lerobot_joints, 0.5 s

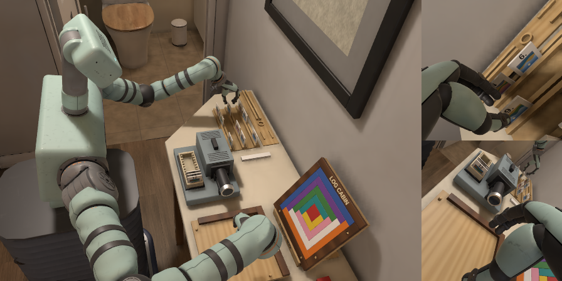R joints 47 99 -38 105 155 -77 -45, 442 -350 172, 0 0 -100, 18 98 0, 68, tips 13 -1 104, 18 80 105, 4 79 105. L joints 45 33 3 85 57 -98 37, 639 333 70, 0 0 -100, -100 1 0, 21, tips 12 -23 105, 17 -56 106, 3 -57 105. Torso joints 178. Base. Camera 206 -782 1013, 22 67 -71, 96 -26 5
{"right_j1.pos": 47.4, "right_j2.pos": 99.0, "right_j3.pos": -38.1, "right_j4.pos": 104.5, "right_j5.pos": 154.6, "right_j6.pos": -77.4, "right_j7.pos": -45.5, "right_grip.pos": 85, "right_thumb_x.pos": 12.7, "right_thumb_y.pos": -1.0, "right_thumb_z.pos": 104.3, "right_index_x.pos": 17.8, "right_index_y.pos": 80.0, "right_index_z.pos": 105.5, "right_middle_x.pos": 3.7, "right_middle_y.pos": 79.5, "right_middle_z.pos": 105.4, "left_j1.pos": 45.1, "left_j2.pos": 32.6, "left_j3.pos": 2.8, "left_j4.pos": 85.3, "left_j5.pos": 57.3, "left_j6.pos": -98.1, "left_j7.pos": 36.9, "left_grip.pos": 26, "left_thumb_x.pos": 12.3, "left_thumb_y.pos": -22.6, "left_thumb_z.pos": 104.7, "left_index_x.pos": 17.4, "left_index_y.pos": -56.1, "left_index_z.pos": 105.8, "left_middle_x.pos": 3.3, "left_middle_y.pos": -56.6, "left_middle_z.pos": 105.4, "t1.pos": 177.9, "forward.pos": 0.0, "left.pos": 0.0, "turn_left.pos": 0.0}

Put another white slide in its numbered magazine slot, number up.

{"right_j1.pos": 47.4, "right_j2.pos": 99.0, "right_j3.pos": -38.1, "right_j4.pos": 104.5, "right_j5.pos": 154.6, "right_j6.pos": -77.4, "right_j7.pos": -45.5, "right_grip.pos": 85, "right_thumb_x.pos": 12.4, "right_thumb_y.pos": -1.9, "right_thumb_z.pos": 105.1, "right_index_x.pos": 17.9, "right_index_y.pos": 80.4, "right_index_z.pos": 105.5, "right_middle_x.pos": 3.7, "right_middle_y.pos": 79.4, "right_middle_z.pos": 105.5, "left_j1.pos": 44.2, "left_j2.pos": 32.1, "left_j3.pos": 2.2, "left_j4.pos": 84.5, "left_j5.pos": 55.9, "left_j6.pos": -95.6, "left_j7.pos": 35.7, "left_grip.pos": 1, "left_thumb_x.pos": 12.4, "left_thumb_y.pos": -32.8, "left_thumb_z.pos": 104.7, "left_index_x.pos": 17.4, "left_index_y.pos": -42.6, "left_index_z.pos": 106.0, "left_middle_x.pos": 3.3, "left_middle_y.pos": -46.8, "left_middle_z.pos": 105.5, "t1.pos": 177.8, "forward.pos": 0.0, "left.pos": 0.0, "turn_left.pos": 0.0}
